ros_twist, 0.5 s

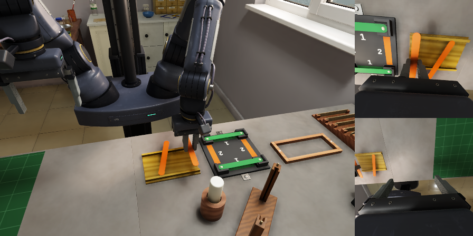R 401 -195 265, 0 0 -100, 0 -100 0, 110. L 410 149 53, 0 0 -100, -3 -100 0, 18. Base. Camera 874 -11 547, -77 19 -61, 24 97 1

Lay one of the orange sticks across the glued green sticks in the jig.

right_twist: {linear: {x: 0.000, y: 0.001, z: 0.000}, angular: {x: 0.00, y: 0.00, z: 0.00}}
right_gripper: {position: 0.110}
left_twist: {linear: {x: 0.022, y: 0.137, z: -0.011}, angular: {x: 0.00, y: -0.01, z: 0.04}}
left_gripper: {position: 0.014}
cmd_vel: {linear: {x: 0.000, y: 0.000}, angular: {z: 0.000}}
